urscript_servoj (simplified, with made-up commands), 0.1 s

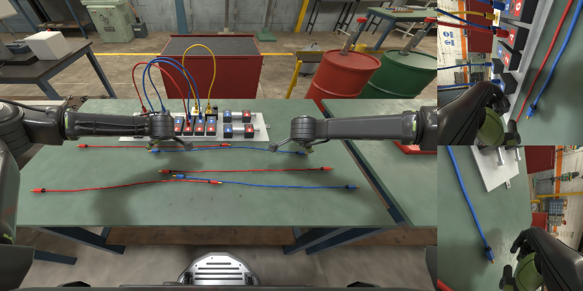R joints 104 47 -127 107 -137 78 -122, 515 -345 52, -7 -64 -76, 99 2 -10, 13, tips 17 27 107, 18 67 108, 7 43 74, -10 40 66, -22 39 60. L joints 95 37 -115 104 43 -87 58, 528 267 54, -4 65 -76, -99 5 10, 13, tips 17 -27 106, 18 -67 108, 6 -43 74, -10 -40 65, -22 -40 59. Torso joints 410. Base. Head 0 49. Camera 102 -1 526, 66 0 -75, 0 -100 0
right: servoj([1.8083, 0.8118, -2.2140, 1.8697, -2.3902, 1.3638, -2.1245])
right: rq_move(221)
right: set_thumb([0.017, 0.027, 0.107])
right: set_index([0.018, 0.067, 0.108])
right: set_middle([0.007, 0.043, 0.074])
right: set_ring([-0.010, 0.040, 0.066])
right: set_little([-0.022, 0.039, 0.060])
left: servoj([1.6646, 0.6483, -2.0121, 1.8139, 0.7518, -1.5196, 1.0179])
left: rq_move(220)
left: set_thumb([0.017, -0.027, 0.106])
left: set_index([0.018, -0.067, 0.108])
left: set_middle([0.006, -0.043, 0.074])
left: set_ring([-0.010, -0.040, 0.065])
left: set_little([-0.022, -0.040, 0.059])
set_torso([0.410])
set_base([0.000, 0.000, 0.0000])
set_head([0.0011, 0.8505])

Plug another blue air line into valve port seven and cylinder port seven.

right: servoj([1.8077, 0.8106, -2.2137, 1.8672, -2.3896, 1.3625, -2.1254])
right: set_little([-0.021, 0.039, 0.059])
left: servoj([1.6247, 0.6267, -2.0130, 1.7809, 0.7432, -1.5354, 1.0597])
left: set_index([0.018, -0.067, 0.107])
set_base([0.000, 0.000, -0.0001])
